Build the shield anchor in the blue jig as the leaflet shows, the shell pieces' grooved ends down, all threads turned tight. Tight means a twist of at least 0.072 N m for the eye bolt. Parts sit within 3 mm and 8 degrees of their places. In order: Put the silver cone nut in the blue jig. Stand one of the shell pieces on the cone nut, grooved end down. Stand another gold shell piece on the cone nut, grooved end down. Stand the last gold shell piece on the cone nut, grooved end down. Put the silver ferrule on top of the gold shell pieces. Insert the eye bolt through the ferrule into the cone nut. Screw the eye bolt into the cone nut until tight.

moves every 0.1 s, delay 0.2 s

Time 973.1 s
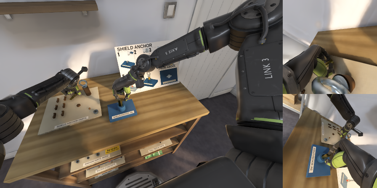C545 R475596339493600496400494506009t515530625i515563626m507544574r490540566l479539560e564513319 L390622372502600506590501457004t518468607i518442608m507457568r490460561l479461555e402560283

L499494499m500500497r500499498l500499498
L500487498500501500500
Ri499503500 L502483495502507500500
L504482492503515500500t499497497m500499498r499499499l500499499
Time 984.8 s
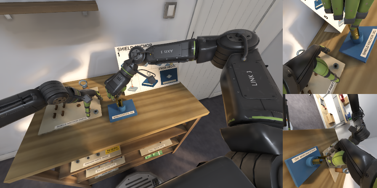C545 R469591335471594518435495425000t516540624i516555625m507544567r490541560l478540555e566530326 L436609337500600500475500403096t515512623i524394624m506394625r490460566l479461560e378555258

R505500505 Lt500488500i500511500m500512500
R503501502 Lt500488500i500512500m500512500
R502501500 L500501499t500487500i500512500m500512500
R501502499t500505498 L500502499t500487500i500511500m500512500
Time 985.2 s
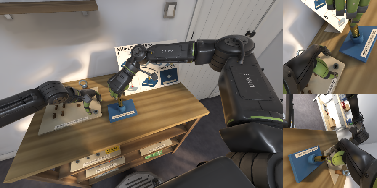C545 R471591337469594515441493420000t516540625i516555625m507544567r490541560l478540555e567533326 L436609337500600500475500403066t515494624i524414626m506413625r490460566l479461560e377555258

R500503499 L500503499t500489500i500506500m500511500
R499504498 L501503499t500497500i500505500m500505500
R499505498 L501502499t500498500i500504500m500503500
R500507498 L501502499t500501500i500501500
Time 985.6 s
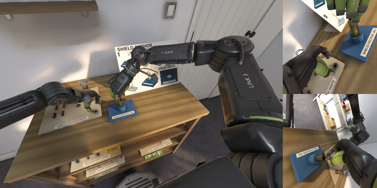C545 R471593337469594515441493420000t515539624i516554625m507544567r490541560l478540555e567534327 L436610337500600500475500403041t515481624i524424626m506426625r490460566l479461560e378556258

R501508499 L500502499t500495499i500502499m500503499r500500499l500500499
R501507499 L500501499t500497500i500501500m500501500r500501500l500499500
R500505499 L500501499t500496500i500503500m500502500r500500499l500500499
R500503499 L501501499t500501500i500499500m500499500r500500501l500500501
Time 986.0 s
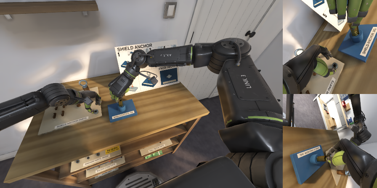C545 R471596337469594515441493420000t515540624i516554625m507544567r490541560l478540555e567536327 L436611337500600500475500403037t515479624i524427625m506428625r490460566l479461559e378557258

R500501499 L501501500t500501500i500501500
Li500499500
Rt500504499 L500500499
L500500499l500500499
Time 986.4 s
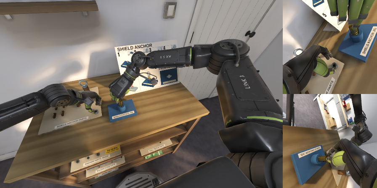C545 R471597337469594515441493420000t516540624i516554625m507544567r490541560l478540555e567536327 L436612337500600500475500403037t515479624i524427625m506427625r490460566l479461560e378557258

Rm500500501r500500501
L500500499
hold
hold
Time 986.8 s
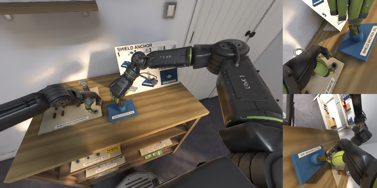C545 R471597337469594515441493420000t516539624i516554625m507544568r490541560l478540555e567536327 L436613337500600500475500403037t515480624i524427625m506427625r490460566l478461559e378557258

hold
hold
R500499499t500502499i500498499 L499504496
R499499498t499500500i500499500 L497510493
Rt500498500i500502500 L497511493
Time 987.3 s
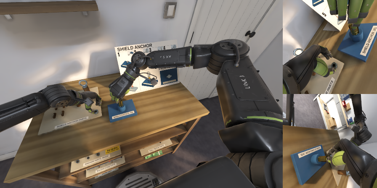C545 R471597337469594515441493420000t516539624i516554625m507544568r490541560l478540555e566536327 L436613337500600500475500403037t515480624i524427625m506427625r490460566l478461559e377558258

R499498498t500496500i500504500 L499508497
R500497498t500492500i499508500m500500502r500500501l500500501 L501505499
R500495499t499491500i499508500m500499503r500500502l500500502
R501487499500499499500t499491500i499505500m500499504
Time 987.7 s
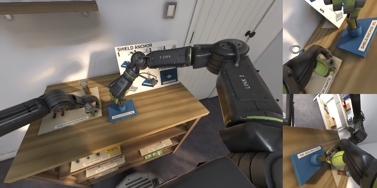C545 R471597336469594515441493420001t516536624i516558625m507544569r490541561l478540555e566536327 L435618335500600500475500403037t515480624i524427625m506427625r490460566l478461559e377560256

R502479500501496499500t498493500r500500502l500500502
R505474500504485497500t499497500m500500502r500500502l500500502 L500498499
R509473501507474494500t500502500m500501502
R512472502509468492500t500503500r500500502
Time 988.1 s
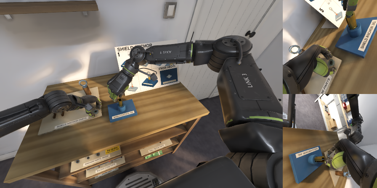C545 R471591337469594515445495416011t515527624i515563625m507543572r490541563l478540557e566534327 L435618335500600500475500403037t515480624i524427625m506427625r490460566l478461559e377560256

R515472502509466492500l501500501
R518473503509465492500
R521474504509465492500r500499501
R523476504508465492500l500499501
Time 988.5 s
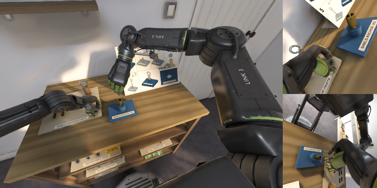C545 R477579338473595513491510401009t515530624i515563625m507544574r490541565l479540559e558528327 L435618335500600500475500403037t515480624i524427625m506427625r490460566l478461559e377560256

R524478504508464492500
R525480505508464493500e491483493
R527482506507464493500e495475489
R528484506507464493500e499470485
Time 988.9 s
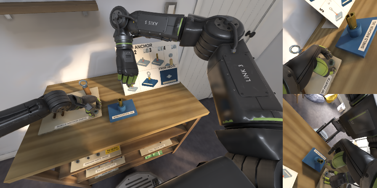C545 R488568340477597510550521416009t515530624i515563625m507544574r490540566l479539560e550520324 L435618335500600500475500403037t515480624i524427625m506427625r490460566l478461559e377560256

R529486506507464493500e504468482
R530488506506465493500e510474483
R531489506506465493500e517484488
R532491506505464494500e524493492
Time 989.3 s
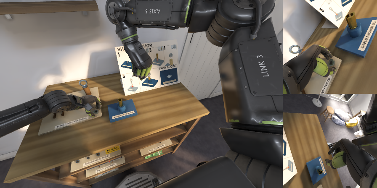C545 R499563342481598509584521450009t515530624i515563625m507544574r490540566l479539560e551510319 L435618335500600500475500403037t515480624i524427625m506427625r490460566l478461559e377560256

R531493507505464494500e530497494
R531495507505464494500e533500494
R531497506504464495500e537503492
R531499506503464495500e541507490
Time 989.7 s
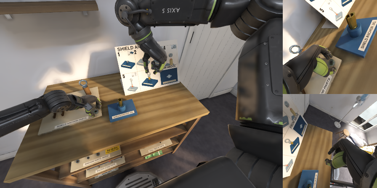C545 R514559346486599507599513510009t515530624i515563625m507544574r490540566l479539560e566505314 L435618335500600500475500403037t515480624i524427625m506427625r490460566l478461559e377560256

R532500506503464495500e544511489
R531502506503464495500e547516487
R531504506503464495500e548521485
R530506506502464495500e548527482
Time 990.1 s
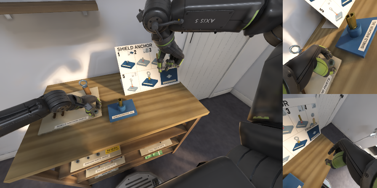C545 R528560349490599504579505560009t515530624i515563625m507544574r490540566l479539560e585510308 L435617335500600500475500403037t515480624i524427625m506427625r490460566l478461559e377560256

R530508506502464495500e548533479
R529511506502464496500
R527513505501464496500
R525516505500464496500
